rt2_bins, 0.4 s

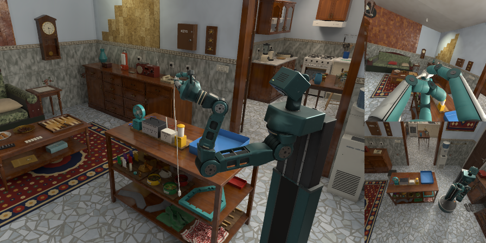R 454 -296 765, 7 -97 25, -96 -13 -25, 20, tips 0 30 107, 11 6 149, -11 6 150. Base. Camera 1013 693 1040, -48 -79 -39, -86 51 3

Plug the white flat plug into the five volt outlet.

0 128 128 128 128 128 128 216 128 128 128 128 128 128 128 128 128 135 128 127
